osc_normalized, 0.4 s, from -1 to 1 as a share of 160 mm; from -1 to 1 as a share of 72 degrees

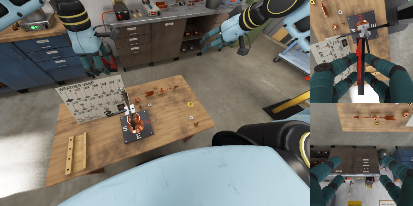R 456 -393 553, 61 0 -79, 0 100 -1, 65, tips 19 -41 131, 19 41 131, -19 40 131, -19 -40 131. L 464 56 535, 0 0 -100, -97 26 0, 5, tips 19 10 130, 19 -12 131, -19 -11 131, -19 10 131. Base. Camera 122 -18 782, 50 -19 -84, -34 -94 1

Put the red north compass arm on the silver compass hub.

[-0.006, -0.024, -0.004, 0.004, -0.001, 0.000, -0.16, 0.000, 0.000, 0.000, 0.000, 0.000, 0.000, 0.000, 0.000, 0.000, 0.000, 0.000, 0.000, -0.007, -0.024, 0.003, 0.002, -0.001, 0.000, 1.00, 0.000, 0.007, 0.007, 0.000, 0.000, 0.000, 0.000, 0.005, -0.010, 0.000, 0.000, 0.000, -0.173, -0.556, 0.081]
